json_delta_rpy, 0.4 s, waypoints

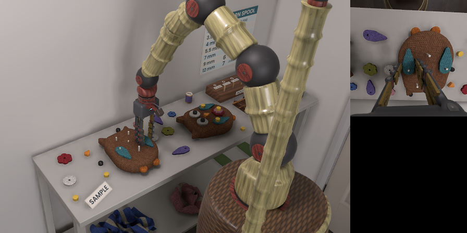R 567 -95 78, 0 1 -100, 17 99 1, 42. Base. Camera -203 863 1085, 45 -67 -59, -80 -59 7

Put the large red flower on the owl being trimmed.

{"arm": {"position": {"x": 0.9, "y": 0.1, "z": 4.5}, "rotation": {"roll": -0.3, "pitch": -0.3, "yaw": 0.0}, "grip": 0.50}, "base": {"forward": 0.1, "left": -0.1, "turn_left": 0.0}}
